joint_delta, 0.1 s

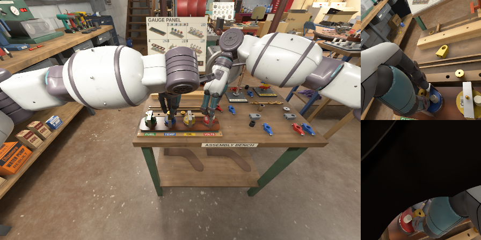R joints 121 40 -80 89 127 -98 -90, 691 -128 105, -4 4 -100, -80 60 6, 15, tips 21 40 153, 34 75 155, 9 75 155. L joints 122 32 -83 122 52 -114 110, 686 45 105, 5 3 -100, -86 -51 -6, 14, tips 21 -40 154, 34 -74 156, 9 -75 155. Torso joints 274. Base. Head 0 43. Camera 262 0 448, 73 0 -68, 0 -100 0

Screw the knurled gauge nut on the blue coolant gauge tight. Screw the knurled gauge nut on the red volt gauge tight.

R498510503509498521530499t500500500i500498500m500500500 L502510498509493523468486t501495498i499503498m500502499 B500500500
